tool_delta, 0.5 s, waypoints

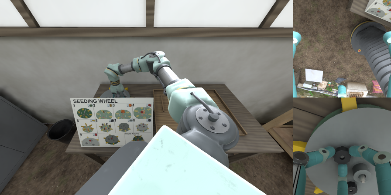R -206 556 522, -1 100 0, -98 -1 20, 29, tips 0 -23 146, 20 10 146, -19 12 147. L -482 235 75, 0 100 0, 64 0 77, 142, tips 0 82 147, 71 -41 147, -71 -41 147. Base. Head -50 46. Camera 1444, 0 72 69, 100 0 0

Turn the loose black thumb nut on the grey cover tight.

R500500501500500504502t500499500i501501500m499499500 L500500500 B500500500
